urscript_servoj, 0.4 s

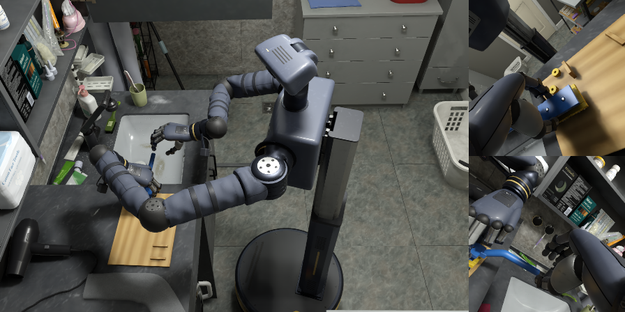R joints 63 8 -79 121 -4 -98 73, 484 99 1153, 55 14 -82, 79 21 57, 36, tips 15 21 124, 21 72 125, 4 73 126, -12 73 122, -27 75 109. L joints 88 41 -93 76 122 -106 -129, 494 239 1078, 2 -8 -100, 97 25 0, 33, tips 15 -24 124, 23 -71 125, 6 -72 125, -10 -43 56, -22 -42 51. Torso joints 805. Base. Camera -105 980 2323, 22 -60 -77, -95 -30 -3
servoj([1.1055, 0.1437, -1.3838, 2.1171, -0.0650, -1.7125, 1.2747]) # right
rq_move(160) # right
set_thumb([0.015, 0.021, 0.124]) # right
set_index([0.021, 0.072, 0.125]) # right
set_middle([0.004, 0.073, 0.126]) # right
set_ring([-0.012, 0.073, 0.122]) # right
set_little([-0.027, 0.075, 0.109]) # right
servoj([1.5439, 0.7236, -1.6258, 1.3345, 2.1214, -1.8505, -2.2431]) # left
rq_move(167) # left
set_thumb([0.015, -0.024, 0.124]) # left
set_index([0.023, -0.071, 0.125]) # left
set_middle([0.006, -0.072, 0.125]) # left
set_ring([-0.010, -0.043, 0.056]) # left
set_little([-0.022, -0.042, 0.051]) # left
set_torso([0.805])
set_base([0.000, 0.000, 0.0000])

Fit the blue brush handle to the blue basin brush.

servoj([1.1054, 0.1439, -1.3836, 2.1165, -0.0648, -1.7115, 1.2748]) # right
rq_move(158) # right
servoj([1.5315, 0.7211, -1.6277, 1.3336, 2.1097, -1.8414, -2.2465]) # left
rq_move(207) # left
set_thumb([0.016, -0.039, 0.120]) # left
set_index([0.022, -0.063, 0.123]) # left
set_middle([0.006, -0.064, 0.123]) # left
set_ring([-0.010, -0.043, 0.055]) # left
set_little([-0.021, -0.042, 0.051]) # left
